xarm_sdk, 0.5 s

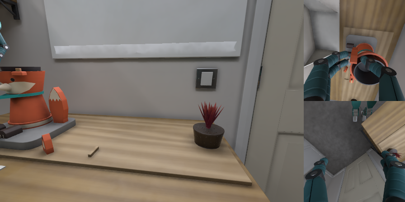R 418 -135 407, 0 0 -100, 0 100 0, 126, tips 0 -75 146, 12 74 147, -12 74 147. L 127 727 256, -7 -4 -100, 76 64 -8, 29, tips 0 24 145, 12 -22 146, -12 -23 146. Base. Head 46 13. Camera 173 67 226, 68 70 -22, 72 -70 0
right.set_servo_cartesian([418.2, -134.7, 406.9, -180.0, 0.1, 179.9])
right.set_gripper_position(850)
right.move_thumb(0.0, -74.9, 145.6)
right.move_index(11.5, 73.6, 146.7)
right.move_middle(-11.5, 73.6, 146.7)
left.set_servo_cartesian([126.6, 727.1, 255.8, -175.6, -0.7, 130.0])
left.set_gripper_position(196)
left.move_thumb(0.0, 23.8, 145.0)
left.move_index(11.5, -22.3, 146.4)
left.move_middle(-11.5, -22.5, 146.3)
base.move(0.0, 0.0, 0.0)
head.move(45.9, 13.0)

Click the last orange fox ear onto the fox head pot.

right.set_servo_cartesian([418.2, -134.9, 407.0, -180.0, 0.1, 179.9])
left.set_servo_cartesian([137.9, 699.5, 295.6, -175.7, -0.7, 127.4])
left.set_gripper_position(216)
left.move_thumb(0.0, 25.5, 145.0)
left.move_index(11.5, -23.8, 146.3)
left.move_middle(-11.5, -24.1, 146.3)
base.move(0.1, 0.0, 0.0)
head.move(45.7, 13.0)
